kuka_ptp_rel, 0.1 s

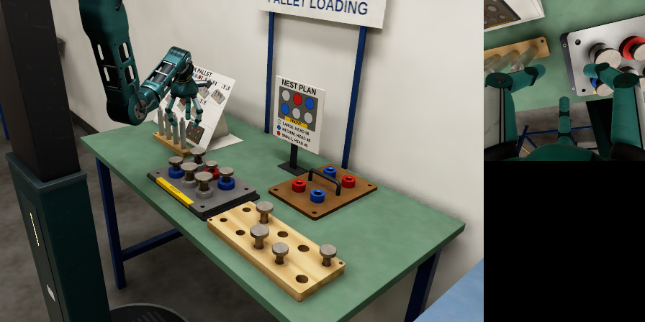R joints -20 2 113 15 -79 158, 411 153 986, 0 0 -100, -72 -69 0, 64, tips 0 -40 153, 35 20 153, -35 20 153. Torso joints 841. Base. Camera -387 -977 1511, 62 65 -45, 73 -68 1

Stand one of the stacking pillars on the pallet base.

PTP_REL {A1 -1.74, A2 2.38, A3 -2.55, A4 -0.26, A5 0.35, A6 0.50}
GRIP(64.4)
